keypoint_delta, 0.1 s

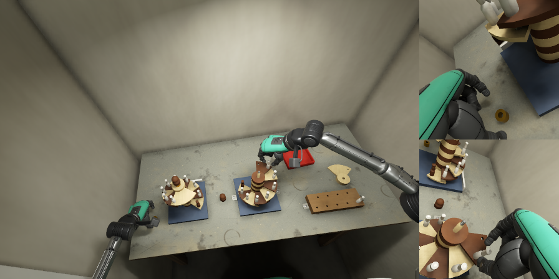R 141 687 406, 1 100 -3, -88 2 48, 11, tips 15 28 124, 16 64 125, 6 45 64, -10 42 57, -22 41 51. L -343 842 272, 5 100 0, 11 0 -99, 42, tips 16 -8 124, 15 -85 125, 6 -44 74, -10 -40 66, -22 -39 59. Base. Camera 1741, -9 79 61, 99 12 0

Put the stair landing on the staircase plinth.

R505462501520500489479501510t500481500i499518500m500497506r500497505l501499504 L500500500500500495499500504t500500500m500500500r500500500l500500500 B500500500
